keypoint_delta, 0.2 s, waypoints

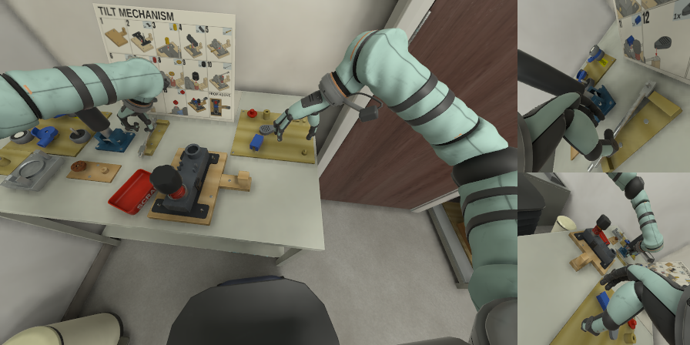R 99 316 306, -1 100 0, -100 -1 1, 61, tips 13 3 104, 20 76 106, 5 76 106. L -354 404 394, 0 100 -9, 100 0 -5, 10, tips 14 -23 91, 15 -55 91, 5 -36 62. Base. Head -6 42. Camera 439, 2 85 53, 100 -3 0

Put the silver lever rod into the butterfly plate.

R500500500504500500495500500t500500500i501500500m500500500 L499509505498500503507500496t500500500i499500500m500500500 B500500500 E500500
